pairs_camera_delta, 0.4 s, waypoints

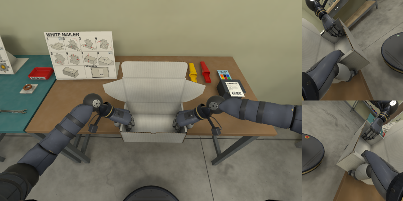R 149 147 685, 0 62 79, -100 -1 1, 3, tips 14 37 125, 17 55 125, 4 56 125, -12 55 122, -29 55 109. L -128 141 694, -2 61 79, -100 -2 0, 4, tips 17 -37 123, 20 -55 124, 4 -56 124, -12 -56 122, -27 -58 109. Base. Head 0 52. Camera 1482, 0 -62 -79

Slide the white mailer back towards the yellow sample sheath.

R: position x=+0 y=+2 z=+0 rotation rx=+0.1 ry=+0.1 rz=+0.5 grip=-3 thumb thumb_x=+5 thumb_y=+37 thumb_z=-18 index index_x=+3 index_y=-19 index_z=-8 middle middle_x=+1 middle_y=-7 middle_z=-4 ring ring_x=+1 ring_y=-5 ring_z=-2 little little_x=+2 little_y=-2 little_z=-1 | L: position x=+1 y=+0 z=-2 rotation rx=-0.1 ry=+0.6 rz=-1.0 grip=-4 thumb thumb_x=+3 thumb_y=-30 thumb_z=-15 index index_x=-1 index_y=+12 index_z=-5 middle middle_x=+0 middle_y=+5 middle_z=-2 ring ring_x=+0 ring_y=+4 ring_z=-1 little little_x=+0 little_y=+0 little_z=+0 | base forward=+0 left=+0 turn_left=+0.0 | head pan=+0.2 tilt=-0.2
